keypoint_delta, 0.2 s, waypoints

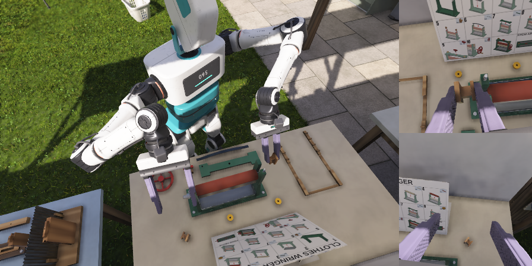R -117 564 129, 12 79 -60, -98 0 -19, 89. L 223 725 336, 15 87 -48, -96 1 -28, 30. Base. Camera 1017, -8 84 54, 100 9 0

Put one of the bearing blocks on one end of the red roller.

R500500500500500500500500500 L471490489526500508468500490 B500500500
